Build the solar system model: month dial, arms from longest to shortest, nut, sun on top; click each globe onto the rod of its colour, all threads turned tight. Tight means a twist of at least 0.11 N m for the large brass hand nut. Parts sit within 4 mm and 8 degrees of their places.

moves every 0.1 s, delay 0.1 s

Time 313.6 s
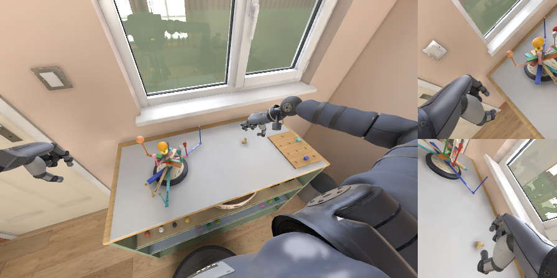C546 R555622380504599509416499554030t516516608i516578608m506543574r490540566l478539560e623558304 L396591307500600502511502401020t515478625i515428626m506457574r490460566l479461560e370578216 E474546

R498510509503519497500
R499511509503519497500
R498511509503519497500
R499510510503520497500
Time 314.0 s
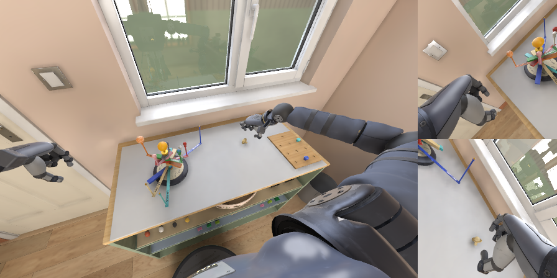C546 R555627384511599511434499575030t516516608i516578608m506543574r490540566l478539560e621566305 L396591307500600502511502401020t515478625i515428626m506457574r490460566l479461560e370578216 E474546

R499510509503520496500
R498511509502519496500
R498511509502519496500
R499511508502519496500
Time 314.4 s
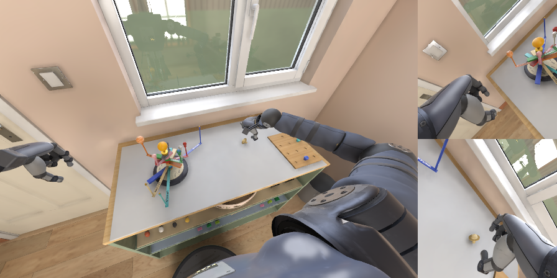C546 R554632388520598510461498592030t516516608i516578608m506543574r490540566l478539560e614583309 L396591307500600502511502401020t515478625i515428626m506457574r490460566l479461560e370578216 E474546

R499512508502519496500
R498512508501519496500
R498512507500519495500
R499513507500518495500
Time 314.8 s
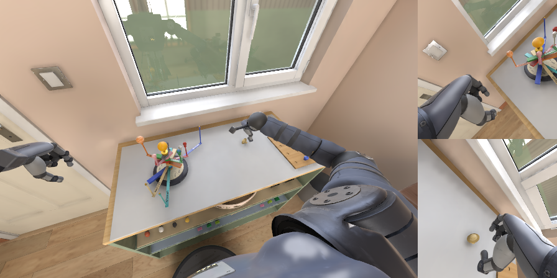C546 R554637391526596506486498599030t516516608i516578608m506543574r490540566l478539560e607592312 L396591307500600502511502401020t515478625i515428626m506457574r490460566l479461560e370578216 E474546

R499514508500516496500
R499516506500511498500
R499517504501505499500
R500512502501502499500
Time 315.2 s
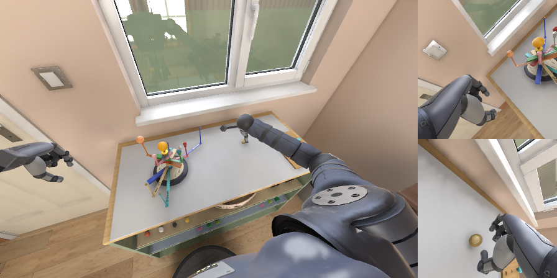C546 R554643394532595499509498600030t516516608i516578608m506543574r490540566l478539560e597600315 L396591307500600502511502401020t515478625i515428626m506457574r490460566l479461560e370578216 E474546

R500505500
hold
hold
hold
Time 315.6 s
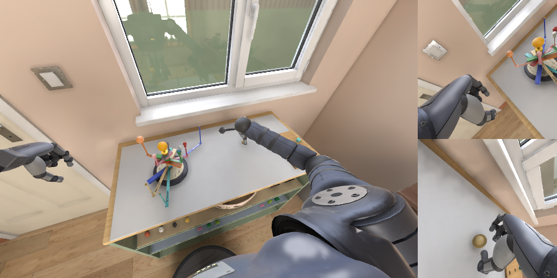C546 R554646395533595499511498599030t516516608i516578608m506543574r490540566l478539560e595601315 L396591307500600502511502401020t515478625i515428626m506457574r490460566l479461560e370578216 E474546

hold
R500505501500502500500
R500510502500504500500
R499511502499504500500
R499511502500503500500
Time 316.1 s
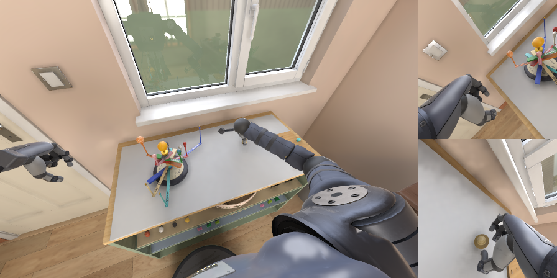C546 R554649395533595497515498599030t516516608i516578608m506543574r490540566l478539560e593603316 L396591307500600502511502401020t515478625i515428626m506457574r490460566l479461560e370578216 E474546

R500510501
R500509499
R500505499
R500502500
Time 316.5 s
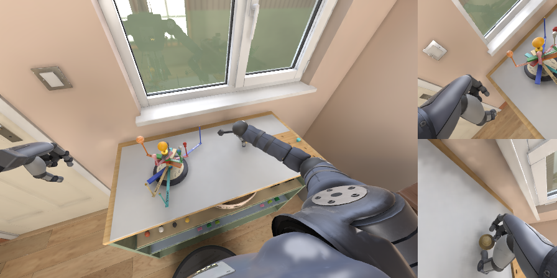C546 R554653395533594497516498599030t516516608i516578608m506543574r490540566l478539560e592604315 L396591307500600502511502401020t515478625i515428626m506457574r490460566l479461560e370578216 E474546

hold
Rt500503499i500497500
Rt501504499i501496500
Ri501496500
Rt501505500i501495500
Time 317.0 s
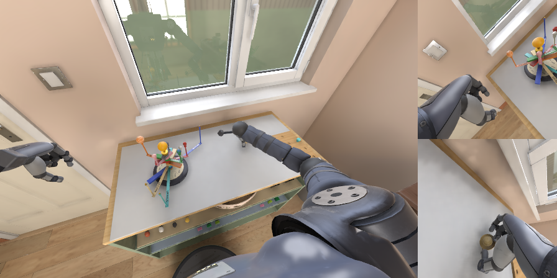C546 R554653395533594497516498599027t516518607i516576608m506543574r490540566l478539560e592604315 L396591307500600502511502401020t515478625i515428626m506457574r490460566l479461560e370578216 E474546

Ri500495500
Rt500503500i500495500
Ri500495500
Rt500501500i501495500
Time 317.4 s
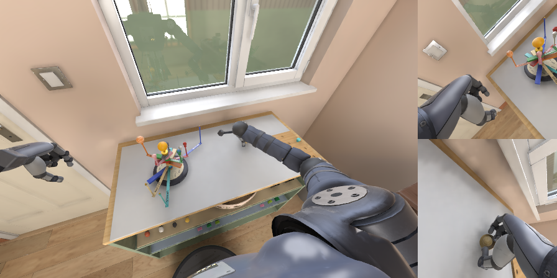C546 R554653395533595497516498599019t517522607i517570608m506543574r490540566l478539560e592604315 L396591307500600502511502401020t515478625i515428626m506457574r490460566l479461560e370578216 E474546

Rt501503500i501495500
Rt501504500i501495500
Rt500504500i500495500
Rt500502498i500497498m500500499
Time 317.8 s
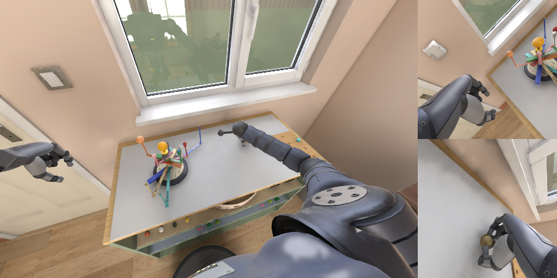C546 R554653395533595497516498599014t517525607i518564608m506543574r490540566l478539560e592604315 L396591307500600502511502401020t515478625i515428626m506457574r490460566l479461560e370578216 E474546

Rt500505498i501494497m500500497r500500497l501500498
Rt501508497i502492496
R500499500t501506498i501495498m500500497r500500497l501501497
R500494500500500501500t500503499i500496499m500500497r500500497
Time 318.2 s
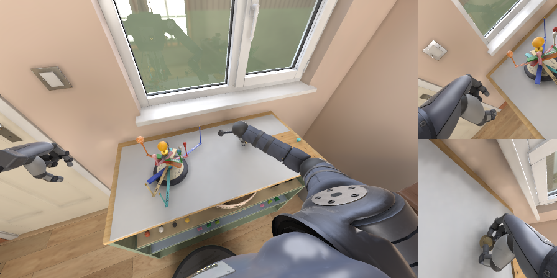C546 R554653395533595497516498599010t518528607i518562608m506543572r490540564l479539558e592604315 L396591307500600502511502401020t515478625i515428626m506457574r490460566l479461560e370578216 E474546

R501489500500500504500t499502498i500496498m500500497r500500497l501500498
R501491500501499509500m500500497r500500497l500500498
R502495499502499514500m500500497r500500497l500500498
R502496499503499517500
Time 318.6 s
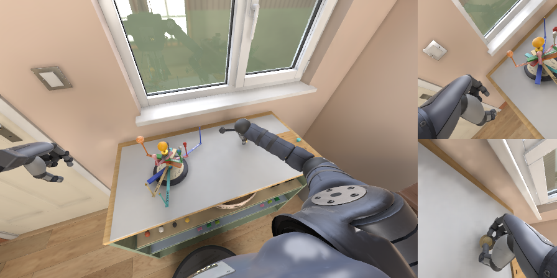C546 R554650395526596498516498599010t518528607i518562608m507544568r490540561l479540555e594603314 L396591307500600502511502401020t515478625i515428626m506457574r490460566l479461560e370578216 E474546

R502496500503499518500m500501498r500501499l500501498e521491488
R501497500502499518500
R501496500502499518500
R501496500503499518500r500501499
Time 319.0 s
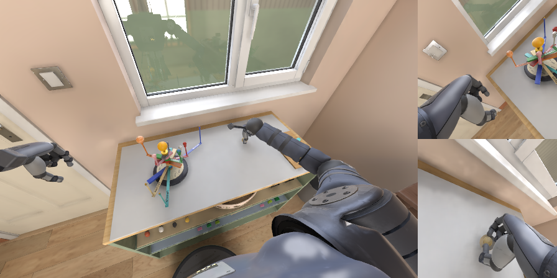C546 R553648395497600502515499599010t518528607i518563608m507544566r490541559l478541553e605599308 L396591307500600502511502401020t515478625i515428626m506457574r490460566l479461560e370578216 E474546

R502497500503499517500
R502497499502499517500
R502497500502499518500
R503498500502499518500
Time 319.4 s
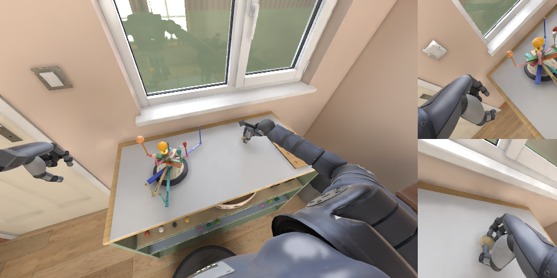C546 R553647396475597505514499599010t518528607i518563608m507545566r490542558l478541553e609597303 L396591307500600502511502401020t515478625i515428626m506457574r490460566l479461560e370578216 E474546

R503499500502499517500
R503501500502499517500
R502504500502499515500
R502508500502500509500
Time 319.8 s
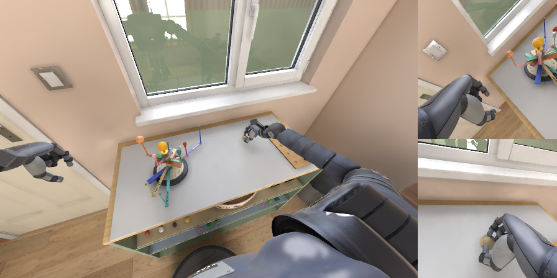C546 R553646396448585507512499599010t518528607i518563608m507545566r490542558l478541553e614595298 L396591307500600502511502401020t515478625i515428626m506457574r490460566l479461560e370578216 E474546

R501511500501500504500
R500508500
hold
R500500500500500500500
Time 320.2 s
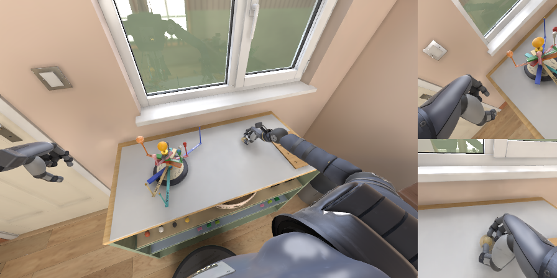C546 R553649396443582508512499599010t518528607i518563608m507545566r490542558l478541553e614597297 L396591307500600502511502401020t515478625i515428626m506457574r490460566l479461560e370578216 E474546

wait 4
R499499500
hold
hold
R500500499
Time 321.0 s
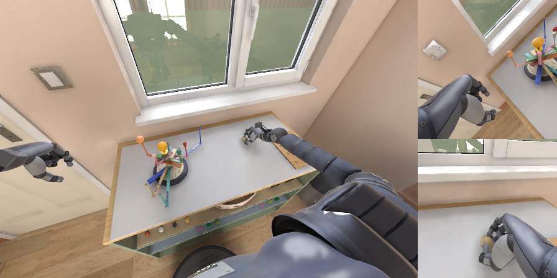C546 R553649396443582508512499599010t518528607i518563608m507545566r490542558l478541553e614597297 L396591307500600502511502401020t515478625i515428626m506457574r490460566l479461560e370578216 E474546

hold
hold
R500501500
R500503500499500500500
R500505500
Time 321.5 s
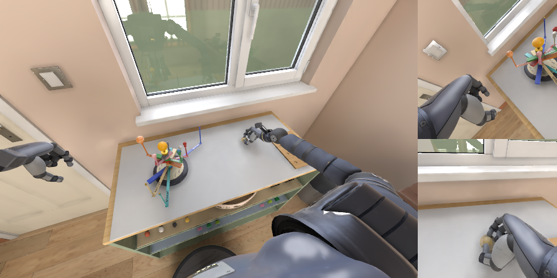C546 R553650396443582508512499599010t518528607i518563608m507545566r490542558l478541553e614597297 L396591307500600502511502401020t515478625i515428626m506457574r490460566l479461560e370578216 E474546

R500505500
R500503500
R500501500
hold
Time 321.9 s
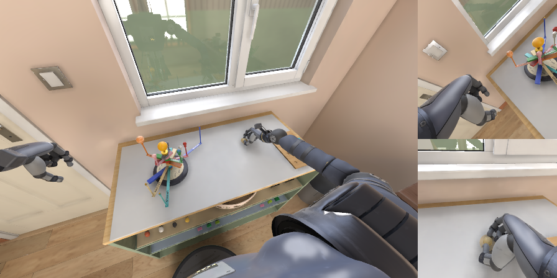C546 R553651396443582507512499599010t518528607i518563608m507545566r490542558l478541553e613598297 L396591307500600502511502401020t515478625i515428626m506457574r490460566l479461560e370578216 E474546

hold
Rt499501500i500497499
Rt499500500i500499500
Rt500498500i500502500
Rt500497500i500503500
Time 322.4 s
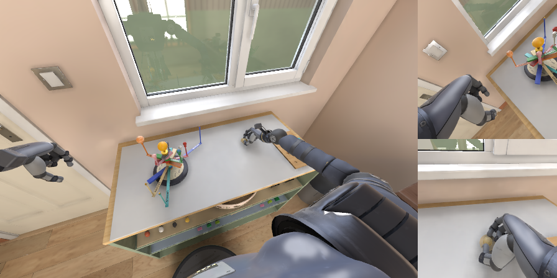C546 R553651396443582507512499599011t517528607i518563608m507545566r490542558l478541553e613598297 L396591307500600502511502401020t515478625i515428626m506457574r490460566l479461560e370578216 E474546

Rt500495500i500505500
Rt499489502i498513500m500499504r500499503l500500502
R500500500t497486502i498513499m500500506r500498503
Ri498511499m500500506r500499506l500498505
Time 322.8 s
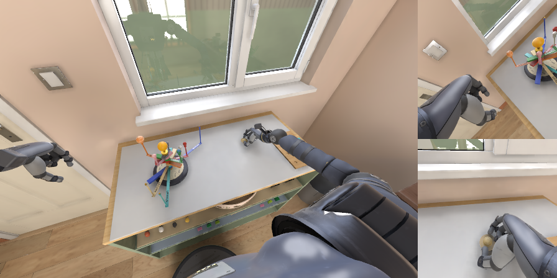C546 R553651396443582507512500599023t517520608i517572608m507544568r490541560l478541554e613598297 L396591307500600502511502401020t515478625i515428626m506457574r490460566l479461560e370578216 E474546

Rt499498499i499504500m500500505
Ri500501500l501499504
R500496500r500500502
R500490500
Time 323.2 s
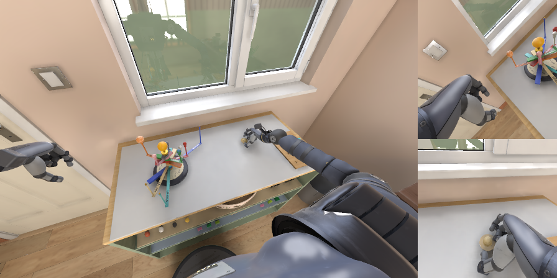C546 R553651396443582507512500599032t515515608i516579608m507544574r490540565l479539559e613598297 L396591307500600502511502401020t515478625i515428626m506457574r490460566l479461560e370578216 E474546

R500486500
R499485499
R500489499
R500494500
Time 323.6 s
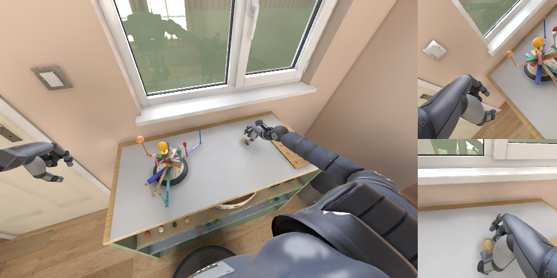C546 R553645396443582507512499599031t516515607i516579607m507544574r490540566l479539559e615595297 L396591307500600502511502401020t515478625i515428626m506457574r490460566l479461560e370578216 E474546

hold
hold
hold
R500501500500497498500
R500503500500494497500e501492507
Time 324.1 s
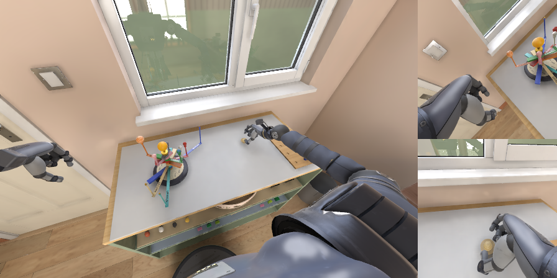C546 R553645396443582507511499599031t516515607i516579607m507544574r490540566l479539559e615594298 L396591307500600502511502401020t515478625i515428626m506457574r490460566l479461560e370578216 E474546

R500502501500490494500
R500500501500486492500
R500499501500484491500
R499500500501484491500
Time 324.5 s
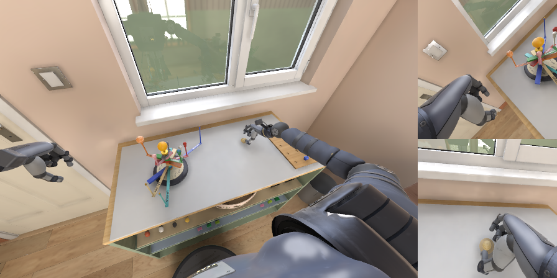C546 R553646396449586500497499600031t516515607i516579607m507544574r490540566l479539559e615591301 L396591307500600502511502401020t515478625i515428626m506457574r490460566l479461560e370578216 E474546

R499500500502483491500
R499500500502483491500
R499500501503484491500
R499500500503484491500
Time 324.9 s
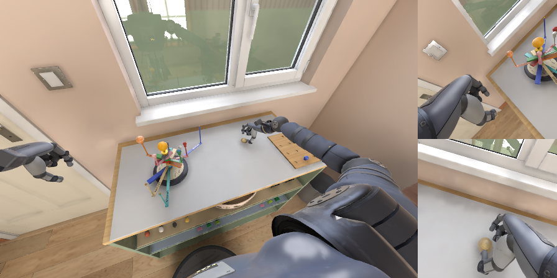C546 R553646396463592491473499596031t516515607i516579607m507544574r490540566l479539559e612591305 L396591307500600502511502401020t515478625i515428626m506457574r490460566l479461560e370578216 E474546

R500500500504483491500
R500500500505483492500
R500500500505484492500
R499499500505484492500
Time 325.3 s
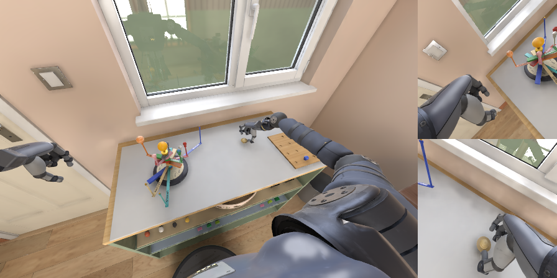C546 R554646396478597489450498586031t516515607i516579607m507544574r490540566l479539559e609591309 L396591307500600502511502401020t515478625i515428626m506457574r490460566l479461560e370578216 E474546

R499499500506483493500
R499500500506483493500
R500500500507484493500
R500501500507485494500
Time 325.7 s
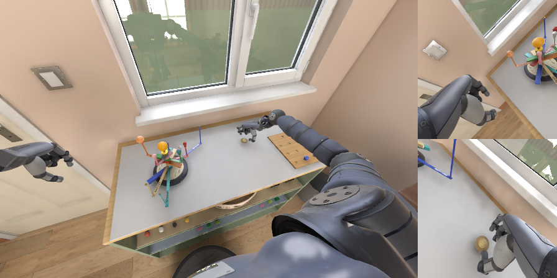C546 R554646396493600495427498569031t516515607i516579607m507544574r490540566l479539559e607592311 L396591307500600502511502401020t515478625i515428626m506457574r490460566l479461560e370578216 E474546

R500502500505489496500
R500503500503493498500
R500502500
hold
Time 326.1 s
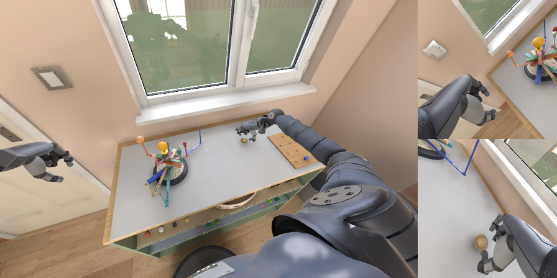C546 R554647396498600501418498558031t516515607i516579607m507544574r490540566l479539559e606592312 L396591307500600502511502401020t515478625i515428626m506457574r490460566l479461560e370578216 E474546

hold
R500505499
R500511499
R500513499
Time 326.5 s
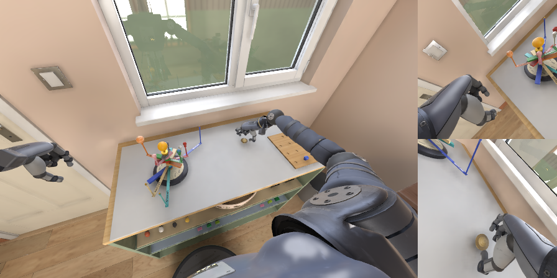C546 R554649396498600501418498557031t516515607i516579607m507544574r490540566l479539559e606593312 L396591307500600502511502401020t515478625i515428626m506457574r490460566l479461560e370578216 E474546

R500511500
R500507500
hold
hold
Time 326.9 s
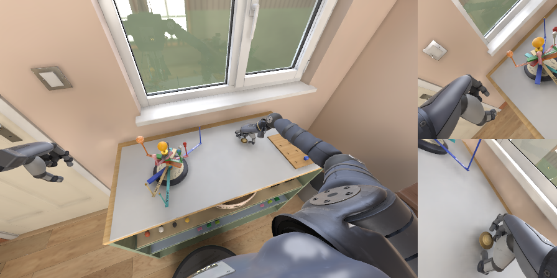C546 R554653396498600501418498557031t516515607i516579607m507544574r490540566l479539559e605595311 L396591307500600502511502401020t515478625i515428626m506457574r490460566l479461560e370578216 E474546

Rt501503499i501496500
Rt501505499i501495500
hold
Rt500505500i500495500
Ri500495500
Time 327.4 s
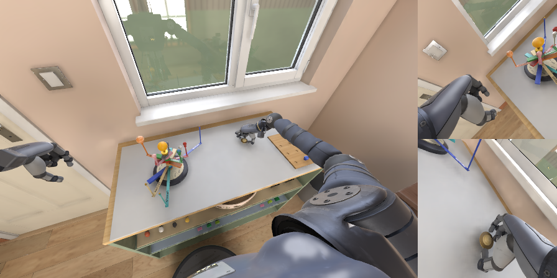C546 R554653396498600501418498557025t516519606i517574608m507544574r490540566l479539559e605595311 L396591307500600502511502401020t515478625i515428626m506457574r490460566l479461560e370578216 E474546

Ri500495500
Rt500498500i500499500
Rt500501499i500498499m500500499r500500499l500500499
R500499500i500497499m500500497r500500498l500500498
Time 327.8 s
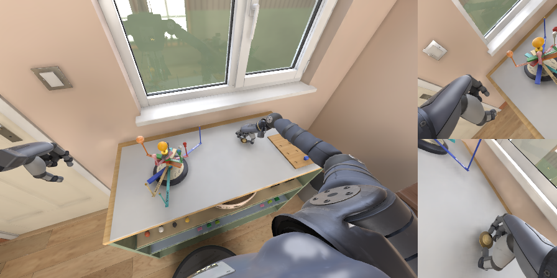C546 R554653396498600501418498557022t516521607i517571608m507544574r490540566l479539559e605595311 L396591307500600502511502401020t515478625i515428626m506457574r490460566l479461560e370578216 E474546

R500491500t501504499i501496499r500500497l500500497
R498481498i501496499m500500497r500500497
R491469493t501504499i501496499m500500497l500501498
R483461486500499500500t500504499i500495499r500501498
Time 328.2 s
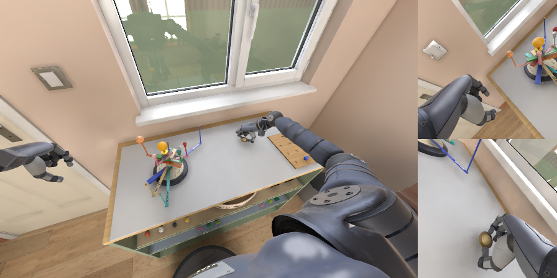C546 R553647395498600501418498557020t517522606i517570607m507544570r490540562l479539556e607591311 L396591307500600502511502401020t515478625i515428626m506457574r490460566l479461560e370578216 E474546

R477459481l500501499
R474460479500499500500
R472460478500498500500i501495498
R472461478
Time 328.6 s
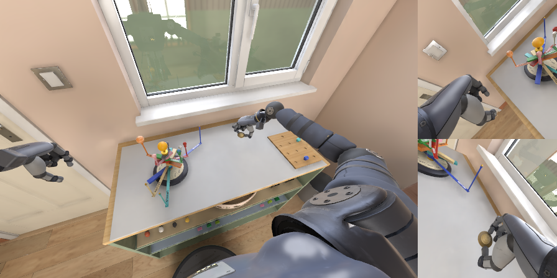C546 R545632388499600501417498556019t517523607i517569608m507544569r490541561l479540555e611586311 L396591307500600502511502401020t515478625i515428626m506457574r490460566l479461560e370578216 E474546

R471464476500499500500
R469466475500498501500
R466470473
R464474472499498500500
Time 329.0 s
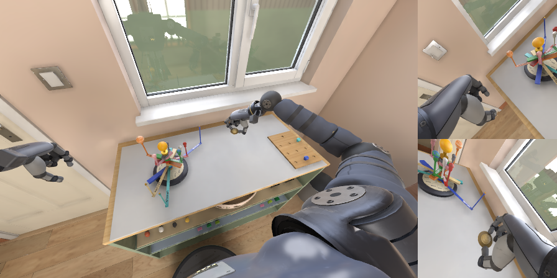C546 R530614377498600502416498554019t517523607i517569608m507544569r490541561l478540555e610582314 L396591307500600502511502401020t515478625i515428626m506457574r490460566l479461560e370578216 E474546

R462480470
R461485469500498500500
R460490468
R459494467
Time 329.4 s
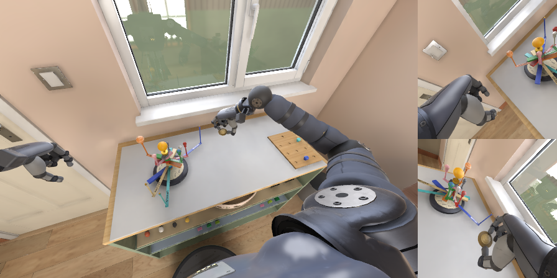C546 R516607365499600501415498552019t517523607i517569608m507544569r490541561l478540555e604585318 L396591307500600502511502401020t515478625i515428626m506457574r490460566l479461560e370578216 E474546

R459498467499498501500
R459500467
R459501467500498500500
R459501467500498500500
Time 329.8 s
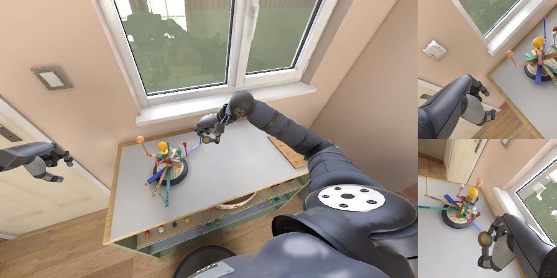C546 R496605349498600501414498550019t517523607i517569608m507544569r490541561l478540555e587594326 L396591307500600502511502401020t515478625i515428626m506457574r490460566l479461560e370578216 E474546

R459501467
R459502467500499500500
R459502467500498500500
R459503467500498500500
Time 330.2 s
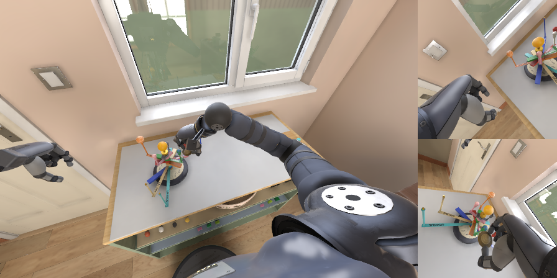C546 R480606336498600501413498549019t517523607i517569608m507544569r490541561l478540555e572598330 L396591307500600502511502401020t515478625i515428626m506457574r490460566l479461560e370578216 E474546

R459504467
R460506467500499500500
R463507470
R468508474
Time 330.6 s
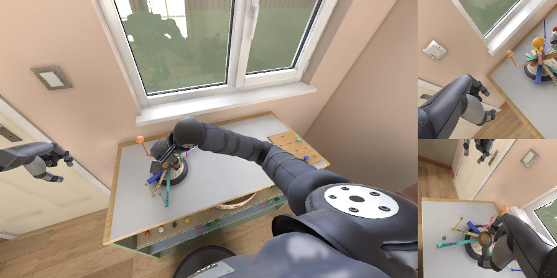C546 R463608322499600501412498547019t517523607i517569608m507544569r490541561l478540555e551602331 L396591307500600502511502401020t515478625i515428626m506457574r490460566l479461560e370578216 E474546

R477507481
R485505488
R493502494
hold
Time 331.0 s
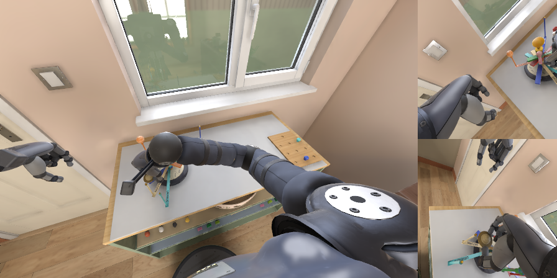C546 R452611313499600501411498546019t517523607i517569608m507544569r490541561l478540555e539604329 L396591307500600502511502401020t515478625i515428626m506457574r490460566l479461560e371578216 E474546

Rt498503499
hold
R500500499
R496501498497500502500
